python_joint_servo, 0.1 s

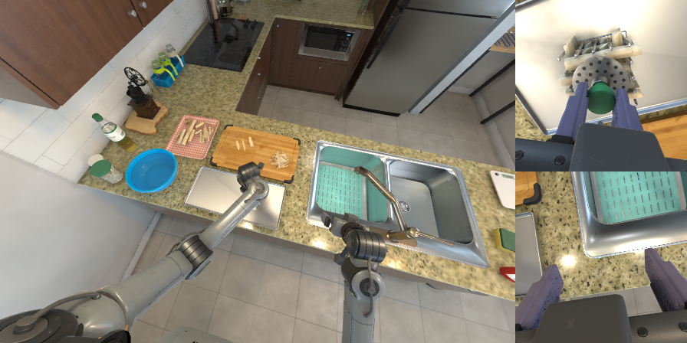R joints -14 4 -5 131 1 -87 5, 429 -230 1161, 50 0 -87, 0 -100 0, 94. L joints 21 -5 -28 72 69 -97 111, 497 123 1020, 0 0 -100, 47 88 0, 30. Torso joints 781. Base. Head 15 63. Camera 221 16 1814, 44 12 -89, 26 -97 0
right.servo_j([-0.239, 0.078, -0.083, 2.282, 0.023, -1.517, 0.089])
right.gripper.move(0.094)
left.servo_j([0.367, -0.080, -0.495, 1.249, 1.203, -1.684, 1.944])
left.gripper.move(0.030)
torso.move(0.781)
base.move(0.000, 0.000, 0.000)
head.move(0.261, 1.099)

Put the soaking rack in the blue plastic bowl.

right.servo_j([-0.238, 0.077, -0.081, 2.284, 0.023, -1.520, 0.087])
left.servo_j([0.324, -0.077, -0.454, 1.293, 1.002, -1.659, 1.696])
left.gripper.move(0.020)
torso.move(0.780)
